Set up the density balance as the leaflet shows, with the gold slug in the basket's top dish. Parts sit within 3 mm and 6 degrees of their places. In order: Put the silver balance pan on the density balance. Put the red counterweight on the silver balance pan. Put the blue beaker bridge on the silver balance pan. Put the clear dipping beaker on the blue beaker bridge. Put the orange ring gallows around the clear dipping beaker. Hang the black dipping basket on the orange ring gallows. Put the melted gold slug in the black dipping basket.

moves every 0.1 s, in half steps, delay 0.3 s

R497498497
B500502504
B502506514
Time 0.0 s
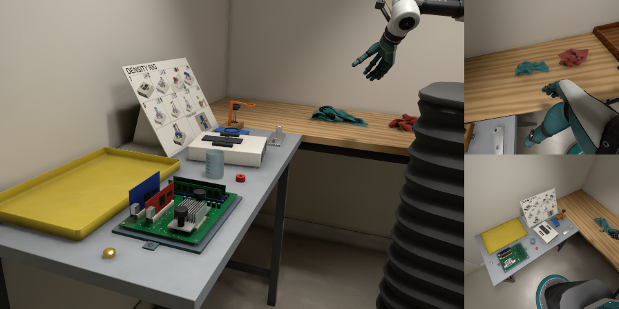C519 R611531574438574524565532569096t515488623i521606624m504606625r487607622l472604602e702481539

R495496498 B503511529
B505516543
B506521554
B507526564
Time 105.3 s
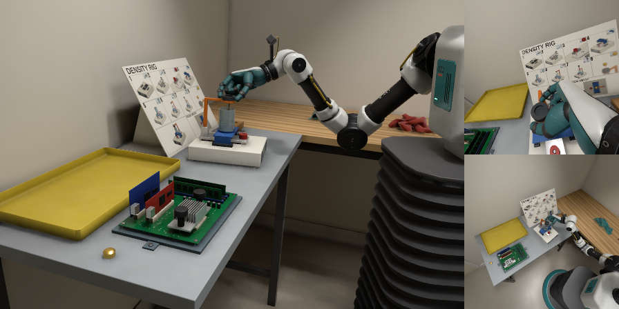C519 R498551529455558432417500555035t515511625i517578626m506544567r490542559l478540553e601578542

R507490501i501495500r500500502
R513480510r500500502
R518472520l500500502
R520468526
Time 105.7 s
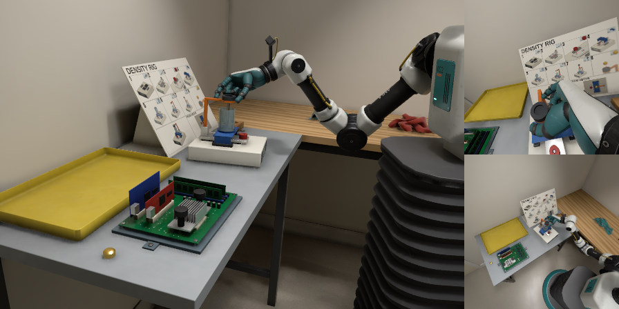C519 R498551529455558432417501555038t515511625i515584625m506543574r490541565l478539557e601578543

R516472521
Rl501500501
Rl501500501
hold
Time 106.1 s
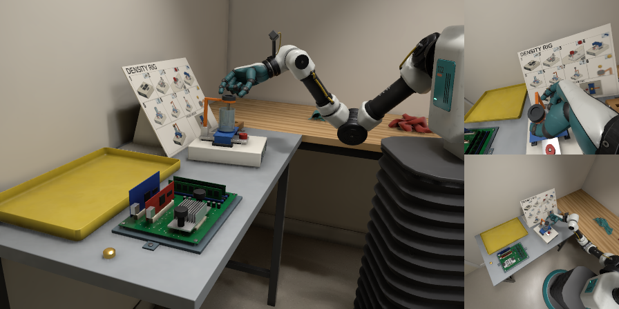C519 R501547534455559432417500555037t515511625i515583625m506544574r490541566l478539558e604573552

hold
hold
R504496498
R499488492502504499500
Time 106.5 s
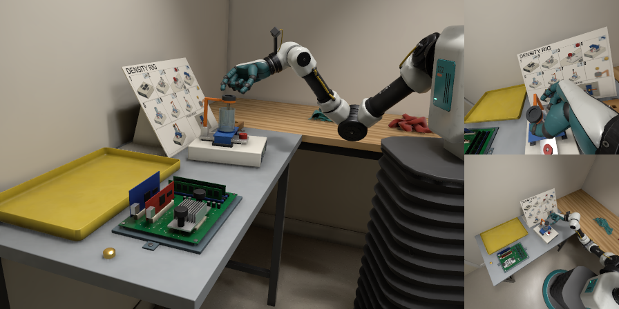C519 R502546534456558432417501555037t515511625i515583625m506544574r490541566l479539559e604573553

R489474476501510497500
R484462463500514496500
R482460460502516495500
R488468468503512497500
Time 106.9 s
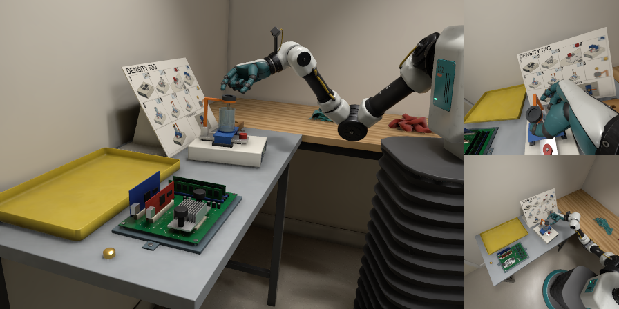C519 R501545534454559433418501557037t515511625i515583625m506544574r490541566l479539559e600574548

R494482483501506497500
hold
hold
hold
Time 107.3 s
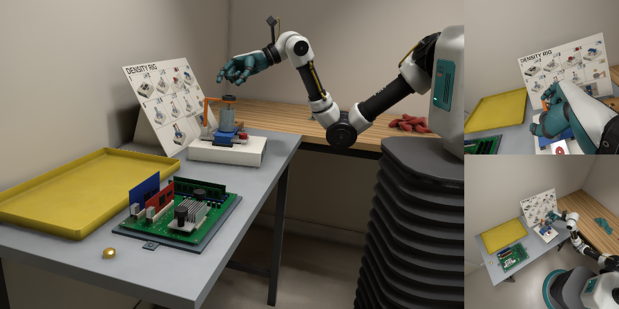C519 R498538527450561438423502564037t515511625i515583625m506544574r490541566l479539559e588574533

hold
hold
hold
hold
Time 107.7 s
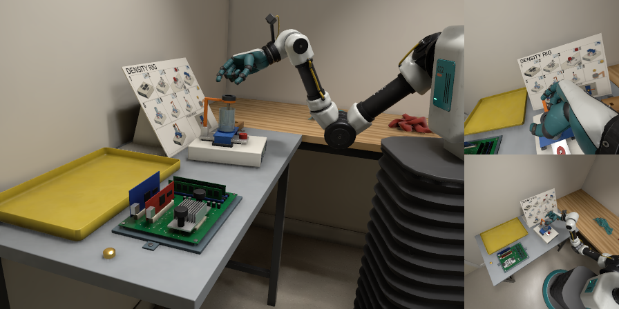C519 R498538528450561438424503564037t515511625i515583625m506544574r490541566l479539559e588574533

hold
B500502500
B501508502
R502498495 B503516504
R500496489 B505525506
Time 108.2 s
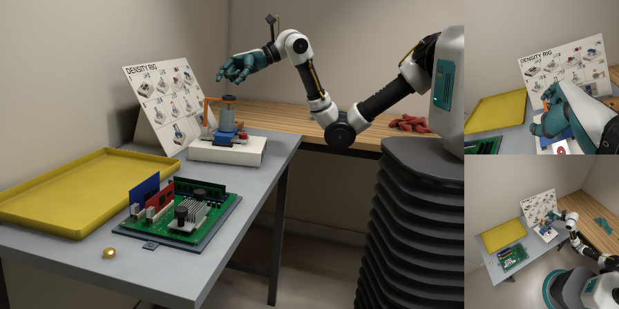C519 R498538528450561438424503564037t515511625i515583625m506544574r490541566l479539559e588574533

B506534507
B507542509
B509548510
B510555512
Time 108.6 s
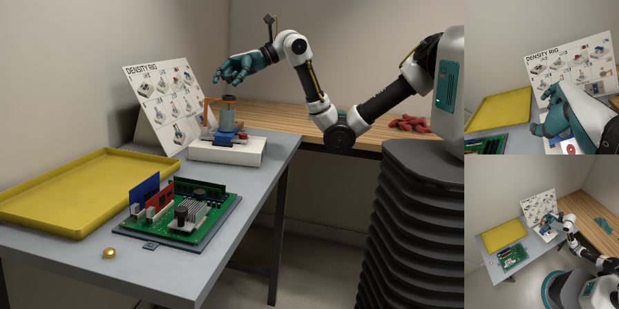C519 R494538515451561437422503563037t515511625i515583625m506544574r490541566l479539559e583574520

B510560513
B511564515
B512568515
B512570515
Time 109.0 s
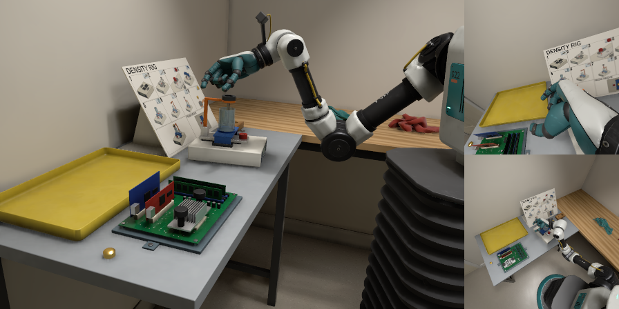C519 R487538488453561436420503560037t515511625i515583625m506544574r490541566l479539559e576574497

B512572516
B512570516
B512569516
B511567515
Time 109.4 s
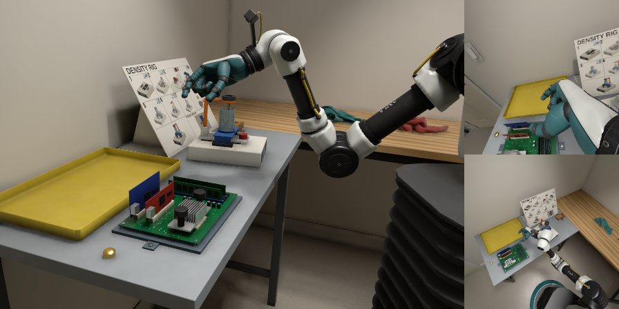C519 R479538451456561434418503557037t515511625i515583625m506544574r490541566l479539559e568574465

B510563514
B510558513
B510554512
B508547510
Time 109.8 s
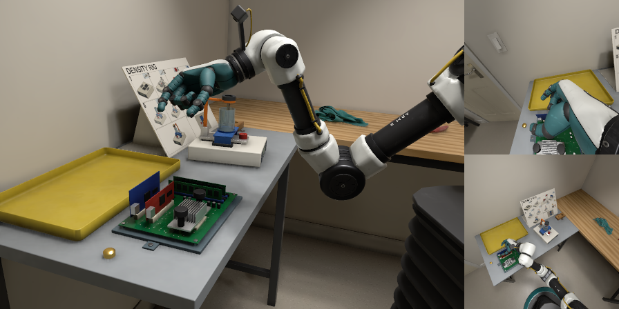C519 R472538412460561432415503553037t515511625i515583625m506544574r490541566l479539559e561574434

B507540509
B505531507
B504523505
B503515503
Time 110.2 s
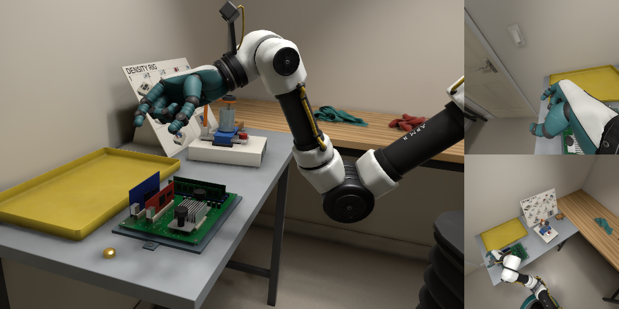C519 R469538390462561431414503550037t515511625i515583625m506544574r490541566l479539559e557574411

hold
hold
hold
hold
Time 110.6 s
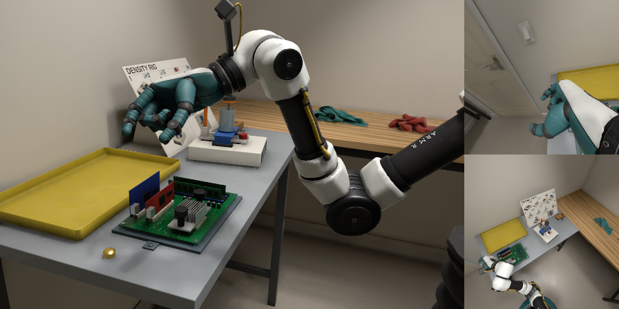C519 R468538381462561430413503550037t515511625i515583625m506544574r490541566l479539559e556574404

hold
hold
hold
hold
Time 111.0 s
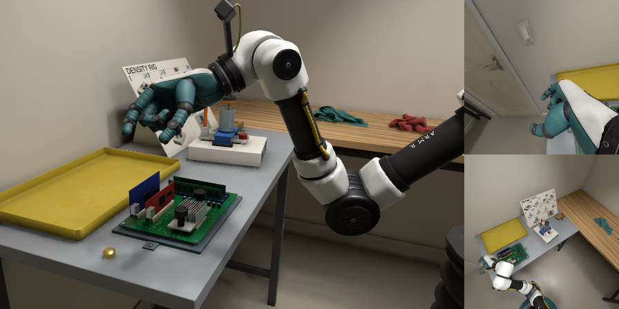C519 R468538382462561430413503549037t515511625i515583625m506544574r490541566l479539559e556574403

hold
Ri500501500
R503496497t500495501i499507501
Rt500486500i500515500
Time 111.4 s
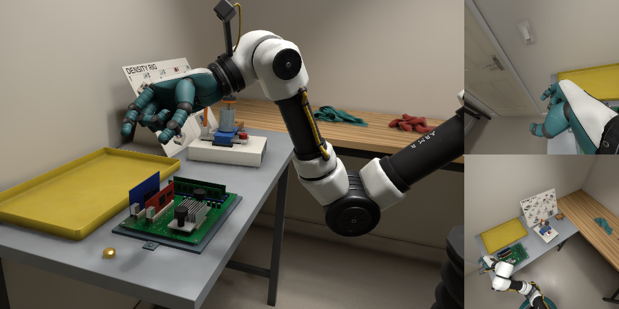C519 R468538382462561430413503549037t515511625i515583625m506544574r490541566l479539559e556574403

Rt500480499i500519499
Rt501482498i501516498
hold
Rt500496499
hold
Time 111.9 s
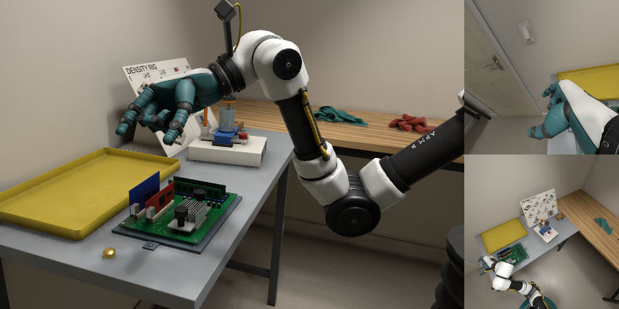C519 R468538382462561430413503549062t515495625i515600625m506544574r490541566l479539559e556574403

hold
R499496498501508497500t500511501i500488501
R496496500502516495500
R491496500506526493500t500513501i500488500
R490496502507532490500t500509497i499490490
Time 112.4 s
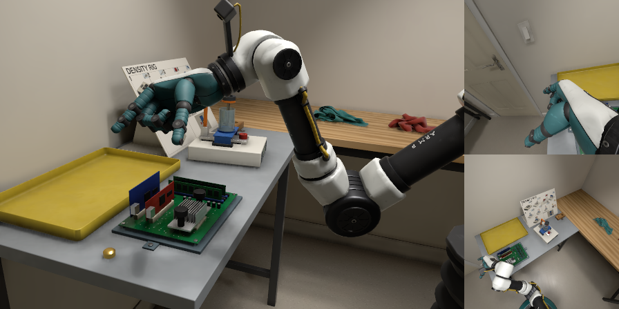C519 R468538382461561431414503551068t515490624i515602625m506544574r490541566l479539559e555574402

R489494500507534490500t500511491i500488484
R488494503506536489500t501513483i501489484
R488496503506536489500t501510485i502491490
R488496503506538489500t501511490
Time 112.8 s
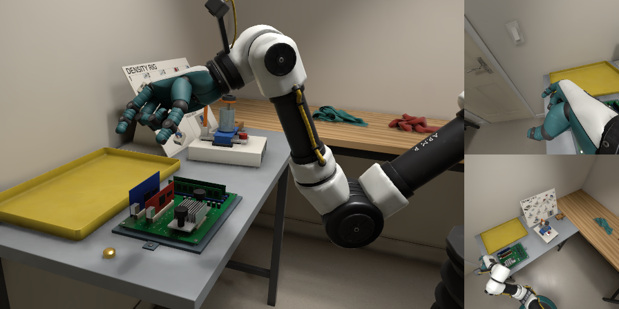C519 R465538383453565440425506565045t515504623i515585621m506544574r490541566l479539559e550572387

R487496501508538488500t500504496i500497499
R487496501508538488500t500503499i500496500
R487500501509536490500t500503499i500497500
R487506501507536490500t499500500i500499500
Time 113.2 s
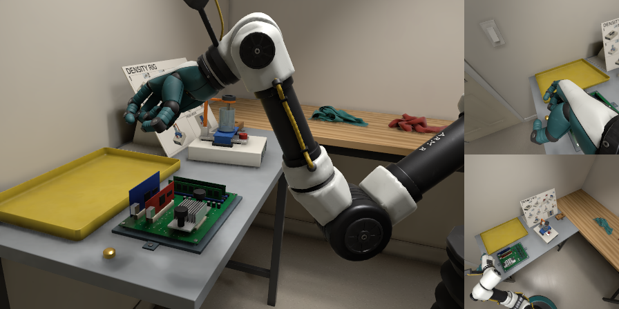C519 R462538385445571456445509583025t517518607i517574607m506544574r490541566l479539559e546567372

R486520502507536490500t500503499i500498499m500500499r500500499l500500499
R486538502506538489500t500502500i500499500m500500501r500499500l500500501
R486560502506536489500t500501500i500497500m500500499r500500499l500500499
R485580500507534490500t501501501i500500501m500500501r500500501l500500501
